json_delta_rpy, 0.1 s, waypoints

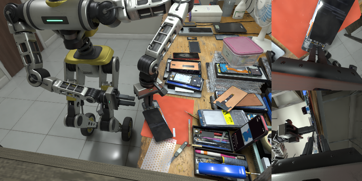R 226 328 758, 7 100 0, 0 0 -100, 26. L 247 407 773, 0 0 -100, 57 -82 0, 8. Camera 751 473 1328, -72 -17 -68, -17 98 -6

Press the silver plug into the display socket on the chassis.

{"right": {"position": {"x": -0.9, "y": 0.3, "z": 0.8}}, "left": {"position": {"x": -0.6, "y": 0.8, "z": -0.9}, "rotation": {"roll": 0.1, "pitch": 0.2, "yaw": -0.7}, "grip": 0.04}}
